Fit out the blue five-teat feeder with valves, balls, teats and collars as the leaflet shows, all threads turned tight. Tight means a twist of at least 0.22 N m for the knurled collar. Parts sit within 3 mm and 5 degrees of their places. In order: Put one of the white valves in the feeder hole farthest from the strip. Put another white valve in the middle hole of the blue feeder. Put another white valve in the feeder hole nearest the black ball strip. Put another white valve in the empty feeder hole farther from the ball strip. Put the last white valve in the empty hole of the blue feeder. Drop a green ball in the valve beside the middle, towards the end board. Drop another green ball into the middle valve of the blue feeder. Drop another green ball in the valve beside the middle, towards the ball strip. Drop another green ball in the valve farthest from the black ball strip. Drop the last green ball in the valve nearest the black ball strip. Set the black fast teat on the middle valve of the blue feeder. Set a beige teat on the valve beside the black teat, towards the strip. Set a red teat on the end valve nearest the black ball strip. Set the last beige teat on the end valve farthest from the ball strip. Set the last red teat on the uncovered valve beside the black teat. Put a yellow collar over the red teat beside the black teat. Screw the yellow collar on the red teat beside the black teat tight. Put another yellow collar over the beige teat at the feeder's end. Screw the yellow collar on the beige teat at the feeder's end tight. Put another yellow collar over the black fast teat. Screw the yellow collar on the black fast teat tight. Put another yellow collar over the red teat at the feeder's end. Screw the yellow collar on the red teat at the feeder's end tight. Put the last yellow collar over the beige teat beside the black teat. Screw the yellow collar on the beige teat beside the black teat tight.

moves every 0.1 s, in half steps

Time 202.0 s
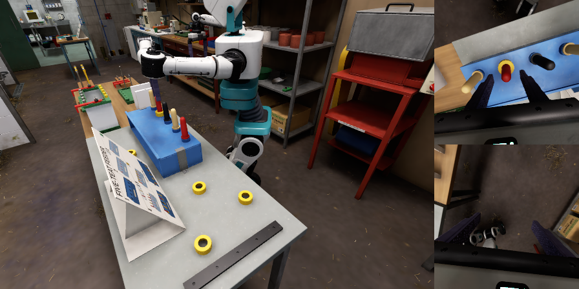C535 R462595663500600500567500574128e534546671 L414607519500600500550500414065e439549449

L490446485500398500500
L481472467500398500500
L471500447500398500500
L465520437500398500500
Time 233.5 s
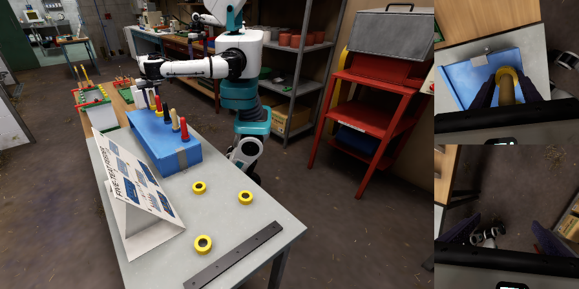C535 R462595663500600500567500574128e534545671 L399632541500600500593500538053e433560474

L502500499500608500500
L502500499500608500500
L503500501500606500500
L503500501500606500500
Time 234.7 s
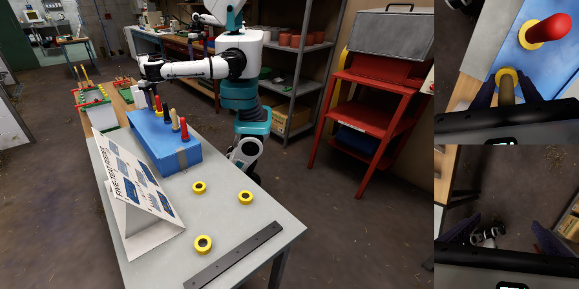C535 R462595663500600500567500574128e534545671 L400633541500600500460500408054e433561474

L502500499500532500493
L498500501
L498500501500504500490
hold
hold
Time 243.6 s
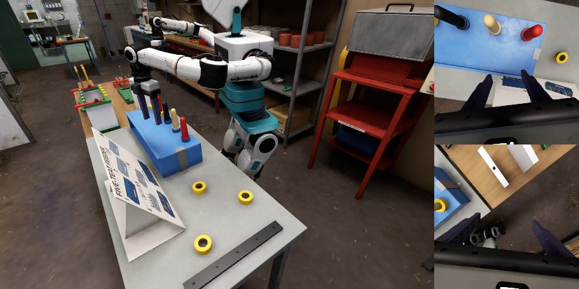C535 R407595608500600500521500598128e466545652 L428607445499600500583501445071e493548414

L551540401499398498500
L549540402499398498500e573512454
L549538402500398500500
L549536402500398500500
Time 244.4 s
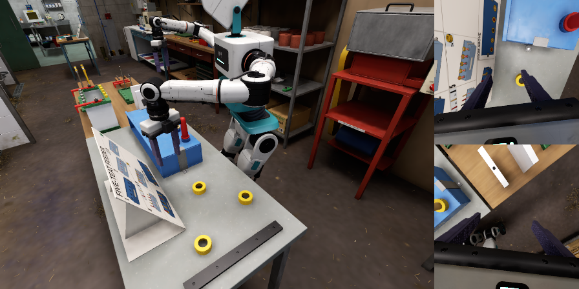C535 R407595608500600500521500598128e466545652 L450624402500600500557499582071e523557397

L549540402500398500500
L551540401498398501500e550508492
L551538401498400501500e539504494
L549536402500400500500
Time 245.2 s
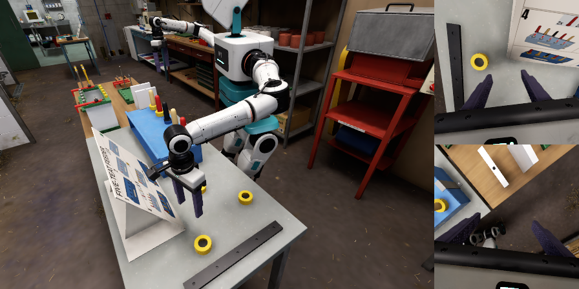C535 R407595609500600500521500598128e466545652 L472641359500600501419500559071e537562395

L549538405498402501500
L543536418499414498500
L530536436499432498500
L517536463497460499500
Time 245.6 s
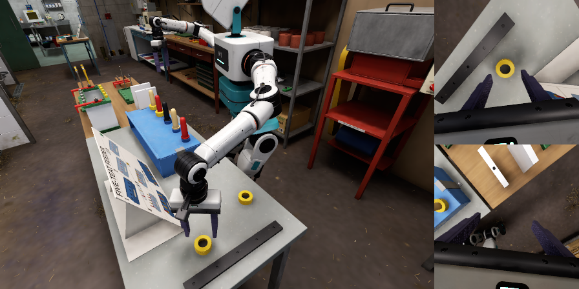C535 R407595608500600500521500598128e466545652 L481649343500600501400500503071e532566396

L506534484
L501520494
hold
hold
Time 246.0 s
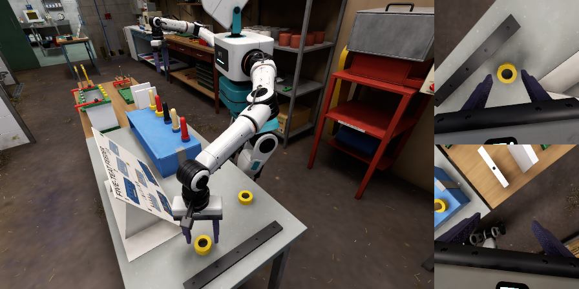C535 R407595608500600500521500598128e466545652 L481653341500600500400500501071e530568396

hold
L500518500
L500536500
L499538498
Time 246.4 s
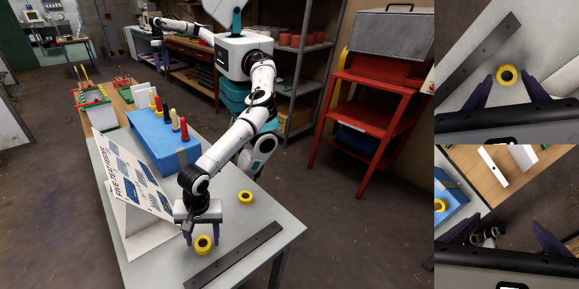C535 R407595608500600500521500598128e466545652 L481658341500600500400500502071e528570396

L499530498
L498516501
hold
hold
L502500499500500500475
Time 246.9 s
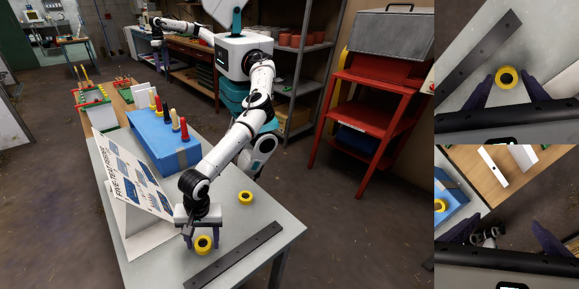C535 R407595608500600500521500598128e466545652 L481661341500600500400500502071e527572397

hold
L500502500
hold
hold
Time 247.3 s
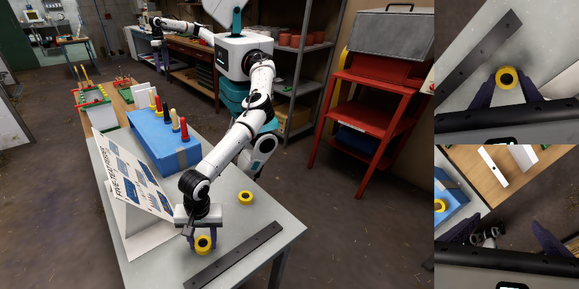C535 R407595608500600500521500598128e466545652 L481661341500600500400500502053e526572397

hold
hold
L500500500500500500492
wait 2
L500474500
L498444504
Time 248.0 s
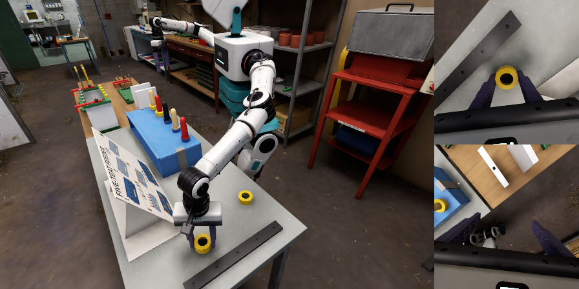C535 R407595608500600500521500598128e466545652 L481657341500600500400500502053e527571397

L492414517
Re500498500 L484398534500502500500e538450492
L470402557502514499500
L459418581502526499500
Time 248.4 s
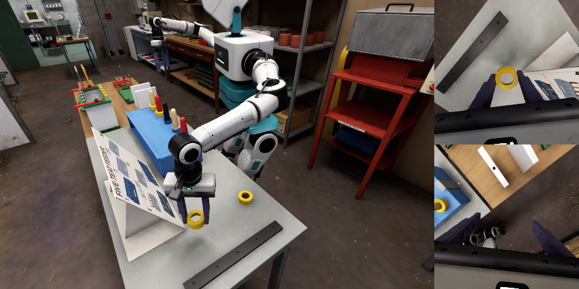C535 R407595609500600500521500598128e466545652 L476637351500600499400500509053e535561395

L450438596502530499500
L445450604503530501500
L446458608503530501500
L444460609503530501500
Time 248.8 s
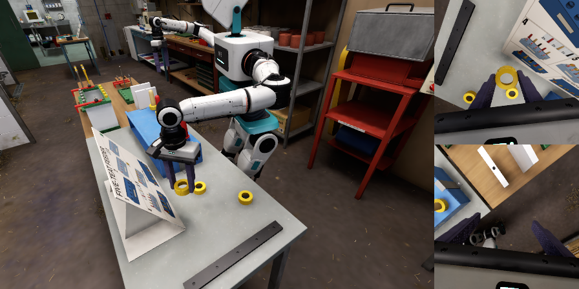C535 R407595608500600500521500598128e466545652 L464626373500600499405500531053e537558395

L444460609502530499500
L447458610502530499500e461480506
L453460613502530499500e462476508
L457460615503530501500
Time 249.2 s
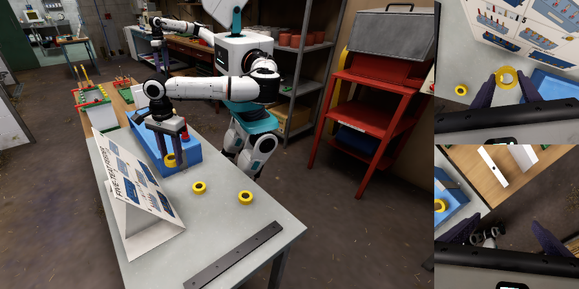C535 R407595609500600500521500598128e466545652 L453617398500600499415500552053e529555396

L460460616501530502500
L464460615500528500500
L470460616502528499500
L473460617502526499500
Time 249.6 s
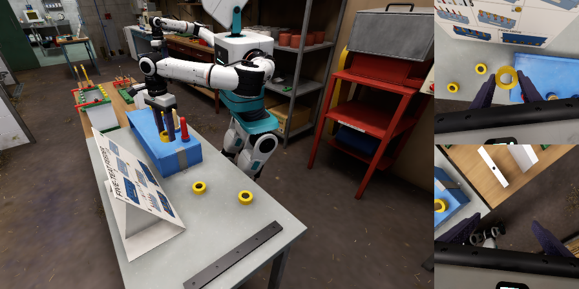C535 R407595608500600500521500598128e466545652 L446608423500600499428501569053e518550399

L477462619502526499500e442472528
L480462622503526501500e441468533
L482462621501524502500
L485462618500524500500
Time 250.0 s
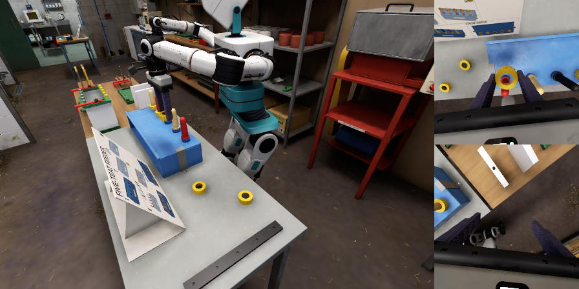C535 R407595608500600500521500598128e466545652 L442599450500600499442501582053e504544407

L488462619502526499500
L490464622503526501500
L490464622503526501500
L489464621500526500500
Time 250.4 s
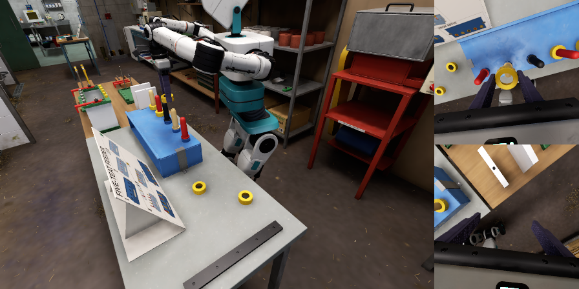C535 R407595608500600500521500598128e466545652 L439591476500600500460500592053e490538419

L489474621500528500500
L492492617503528501500
L494530587503518501500e462502555
L496562550501508502500
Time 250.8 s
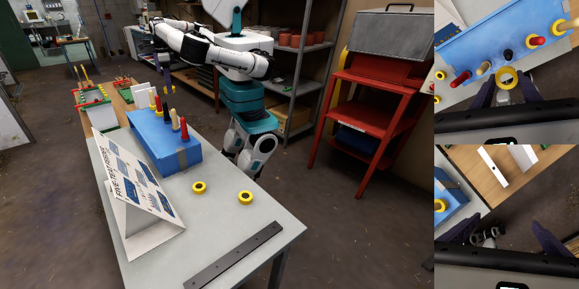C535 R407595609500600500521500598128e466545652 L438593498500600499475501597053e479535435

L498562520
L499546506
L500524500
hold
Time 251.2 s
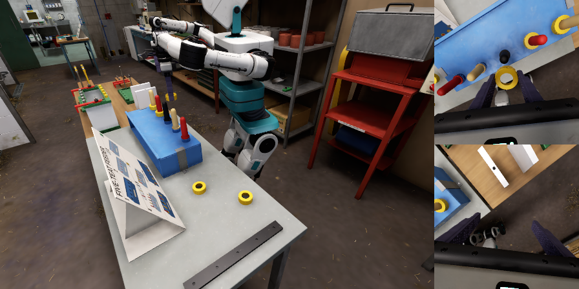C535 R407595608500600500521500598128e466545652 L438602500499600500476500597053e477540436

hold
hold
L480500494
L460504490
L455522489
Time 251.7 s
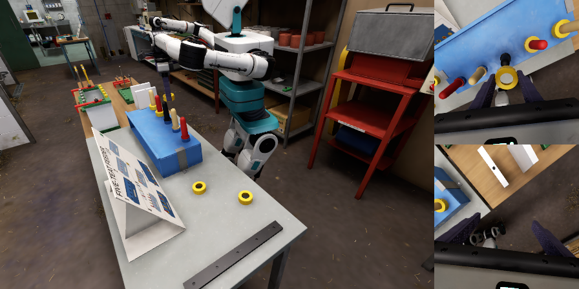C535 R407595609500600500521500598128e466545652 L433602499500600500476500597053e476540437

L460542490500500500500
L477558493
L492568498
L500568500
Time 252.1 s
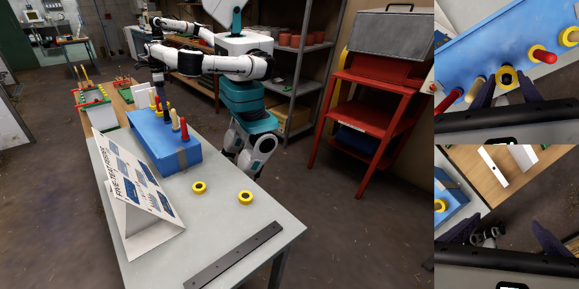C535 R407595608500600500521500598128e466545652 L428614497500600500476500597053e474547438

L500562500
L500550500
L500536500
L500526500
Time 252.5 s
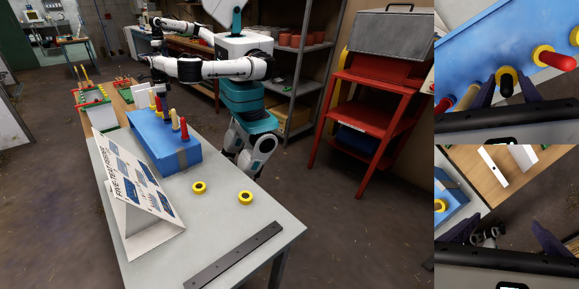C535 R407595608500600500521500598128e466545652 L428625497500600500476500597053e473552437

L501520502
L500518500
L500516500
L500510500
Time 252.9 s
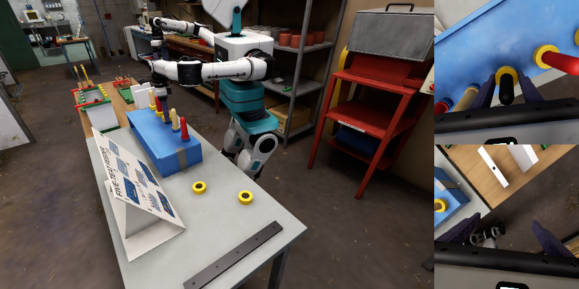C535 R407595609500600500521500598128e466545652 L428629497500600500476500597053e473554437

hold
hold
L500504500500546500500
L500504500500592500500
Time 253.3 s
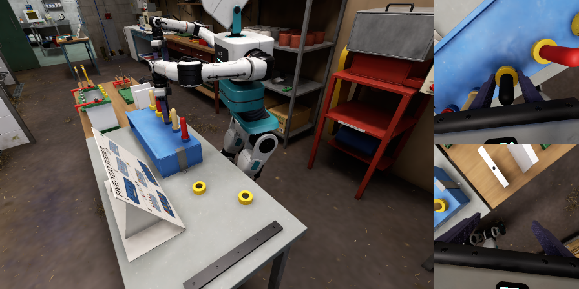C535 R407595609500600500521500598128e466545652 L428629497500600500499500600053e473555437

L499504498500608500500
L499504498500610500500
L499504498500610500500
L499504498500610500500
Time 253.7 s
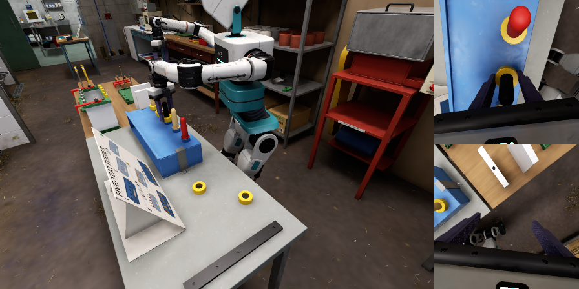C535 R407595609500600500521500598128e466545652 L428629497500600500572500569053e473556437

L499504498500610500500
L499504498500610500500e500500500
L499504498500610500500
L499504498500612500500
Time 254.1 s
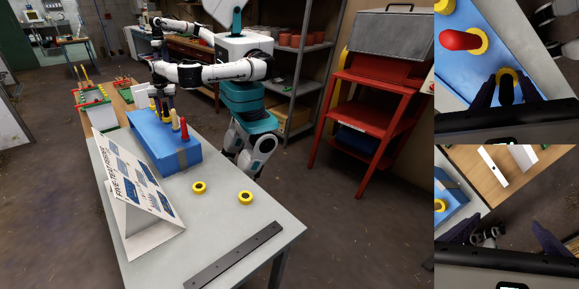C535 R407595609500600500521500598128e466545652 L428630497500600500600500494053e473557437

L498504497500612500500
L498504497500610500500
L498504497500610500500
L498504497500610500500
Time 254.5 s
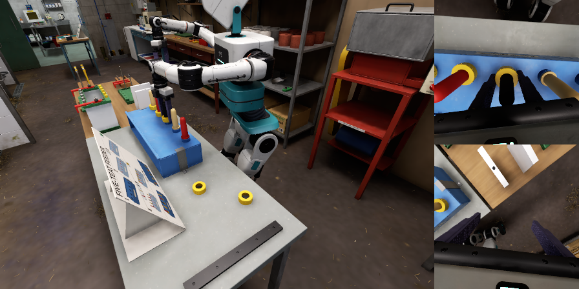C535 R407595609500600500521500598128e466545652 L428630497500600500563500423053e473558437

L496504498500610500500
L496504498500610500500
L496504498500610500500
L497504499501610502500
